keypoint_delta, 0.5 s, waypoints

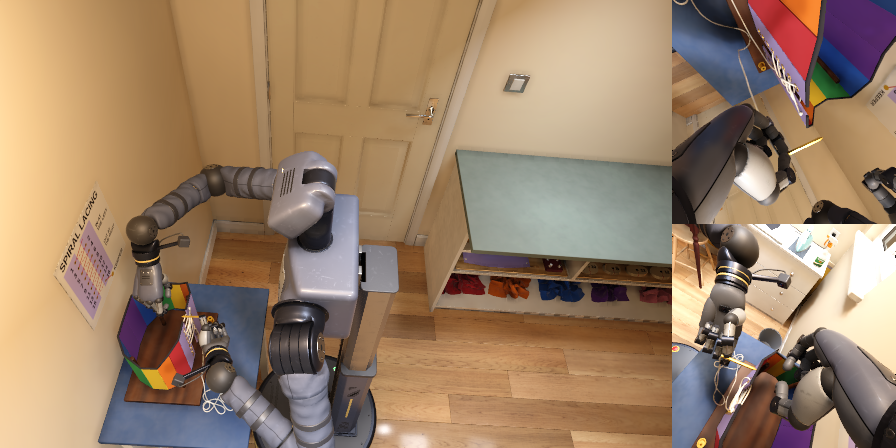R -361 1192 637, 15 99 8, -2 8 -100, 6, tips 18 32 107, 18 63 108, 6 43 74, -10 40 66, -21 39 59. L -279 1250 635, -33 -24 91, 8 -97 -22, 0, tips 18 -37 106, 19 -51 108, 7 -44 66, -10 -42 58, -22 -41 53. Base. Camera 1600, 6 79 61, 100 -7 0

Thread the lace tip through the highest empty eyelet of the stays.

R511521512479503490478501490t500500500i500500500m500500500r500500500l500499499 L505626498503500502502509503t500497498i501503498m500500501r499500500l500500500 B500500500
